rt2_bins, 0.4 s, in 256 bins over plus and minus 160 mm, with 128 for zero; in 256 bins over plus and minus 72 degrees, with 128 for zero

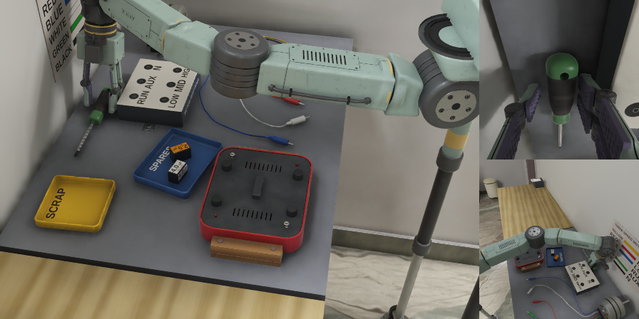R 859 -244 27, 11 22 -97, -96 29 -4, 46. Base. Camera 659 885 886, -6 -73 -68, -100 8 0

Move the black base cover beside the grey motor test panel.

0 128 128 132 128 128 128 157 128 128 128
